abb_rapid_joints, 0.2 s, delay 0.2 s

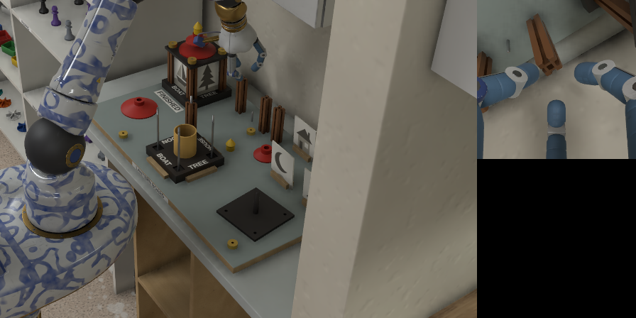R joints -18 33 -3 87 3 42 -16, 630 167 148, 31 10 -95, 82 48 31, 36, tips 0 -26 147, 23 13 147, -22 13 147. Torso joints 550. Base. Camera -397 -1144 1173, 49 62 -62, 81 -58 5
MoveAbsJ [-18.5,32.9,-3.3,86.6,3.3,41.8,-15.7], vmax, fine, tool0;
g_MoveTo 35.5;
Set_thumb [0.0,-25.7,146.5];
Set_index [22.7,13.1,146.9];
Set_middle [-22.0,12.6,146.6];
Set_torso [550.0];
Set_base [0.0,0.0,0.0];

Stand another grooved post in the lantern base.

MoveAbsJ [-18.5,33.0,-3.2,87.6,3.4,40.3,-15.6], vmax, fine, tool0;
g_MoveTo 35.6;
Set_thumb [0.0,-25.5,146.5];
Set_index [22.6,13.1,147.0];
Set_middle [-22.3,12.8,146.7];
